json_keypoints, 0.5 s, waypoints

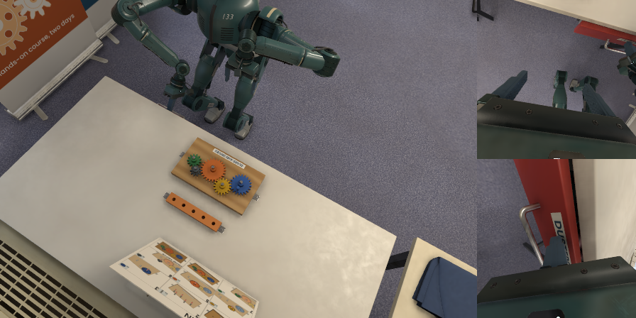R 456 -49 743, 65 0 -76, 76 -1 65, 0. L 316 237 973, 12 0 -99, -1 -100 0, 109. Base. Camera 1040 584 1955, -40 -17 -90, -50 86 6
{"right": {"points": [377.8, -49.2, 834.4, 448.2, -49.3, 736.7, 463.4, -49.5, 749.7]}, "left": {"points": [300.9, 236.9, 1091.8, 315.0, 172.9, 972.5, 316.7, 301.4, 973.0]}, "base": [0.0, 0.0, 0.000]}

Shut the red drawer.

{"right": {"points": [388.8, -49.4, 833.2, 459.3, -49.7, 735.6, 474.5, -50.0, 748.6]}, "left": {"points": [301.4, 236.8, 1091.5, 315.4, 172.8, 972.2, 317.2, 301.4, 972.7]}}
